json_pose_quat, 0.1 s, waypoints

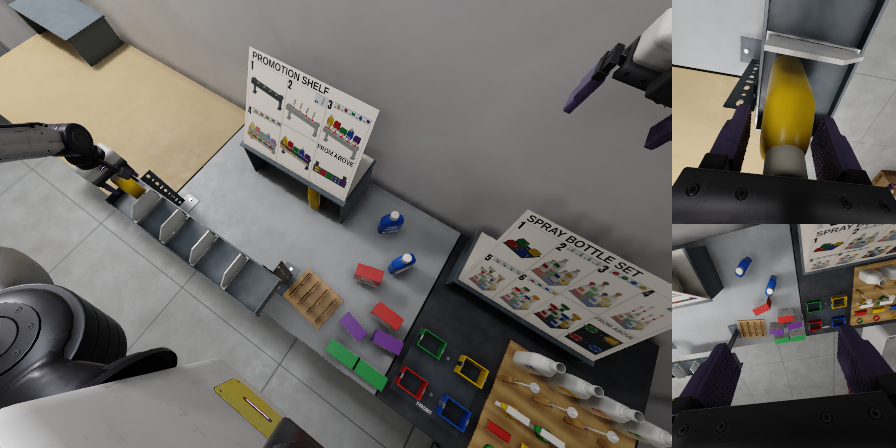R 629 -123 1519, 0 0 -100, 0 -100 0, 94. L 189 764 1116, -1 -2 -100, -100 -1 1, 59. Base. Head 34 69. Camera 206 32 1799, 30 20 -93, 57 -82 0
{"right": {"position": [0.629, -0.123, 1.519], "rotation": [0.000, -1.000, 0.000, 0.000], "gripper": 0.094}, "left": {"position": [0.189, 0.764, 1.116], "rotation": [0.007, 0.710, -0.704, 0.004], "gripper": 0.059}, "base": [0.000, 0.000, 0.000], "head": [0.601, 1.200]}

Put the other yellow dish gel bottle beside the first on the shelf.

{"right": {"position": [0.629, -0.123, 1.518]}, "left": {"rotation": [0.002, 0.710, -0.704, 0.000], "gripper": 0.066}, "head": [0.591, 1.190]}
